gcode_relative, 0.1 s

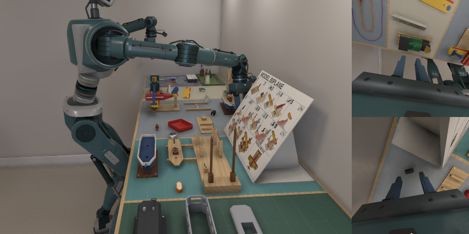R 593 -356 81, 4 -18 -98, -94 -35 2, 46. L 383 345 234, 0 1 -100, -30 -95 -1, 26. Base. Camera -113 -1417 500, 32 88 -34, 94 -35 -2

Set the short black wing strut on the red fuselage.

T1 G91 G1 X0.5 Y-0.4 Z-4.7 A0.0 B-0.2 C-0.1 S46.0
